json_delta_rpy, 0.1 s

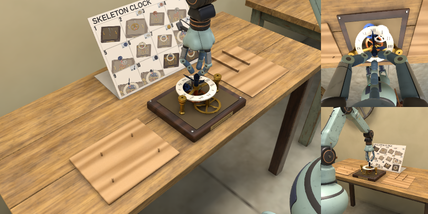R 443 -157 159, 1 0 -100, -76 -65 -1, 17, tips 0 -16 147, 15 9 147, -14 8 147. Base. Camera 60 620 758, 42 -62 -66, -84 -54 -3

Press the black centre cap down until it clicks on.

{"arm": {"position": {"x": 0.0, "y": 0.0, "z": -2.4}, "grip": 0.05, "thumb": {"thumb_x": 0.0, "thumb_y": 1.6, "thumb_z": 0.0}, "index": {"index_x": -1.6, "index_y": -1.0, "index_z": 0.0}, "middle": {"middle_x": 1.8, "middle_y": -0.8, "middle_z": 0.1}}}
